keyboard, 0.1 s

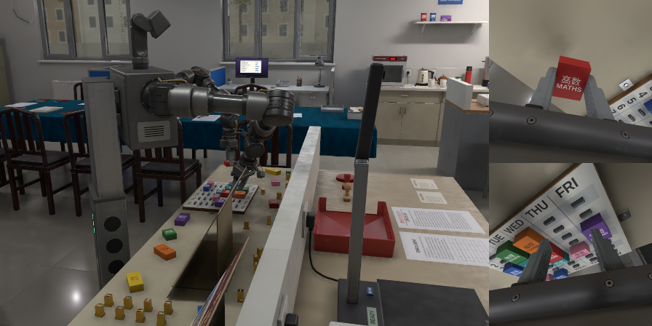R -33 598 1694, -33 92 21, -56 -1 -83, 54. L -74 598 2108, 0 100 0, 35 0 -94, 37. Base. Camera 678, 0 28 96, 100 0 0

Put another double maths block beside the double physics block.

R> d20 w3 k2 e7 l2 L> d10 s28 e4 x9
